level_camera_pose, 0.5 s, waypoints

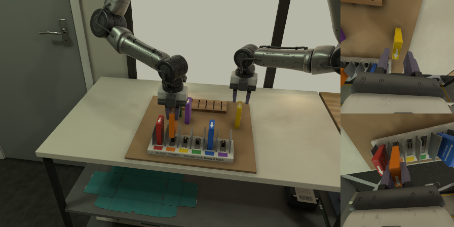R 4 541 838, 0 100 0, 98 0 -18, 19. L 270 555 968, 0 100 0, 96 0 -27, 37. Base. Camera 692, -1 54 84, 100 1 0
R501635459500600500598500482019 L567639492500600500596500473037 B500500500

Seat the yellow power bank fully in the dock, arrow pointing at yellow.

R501639460500600500598500482000
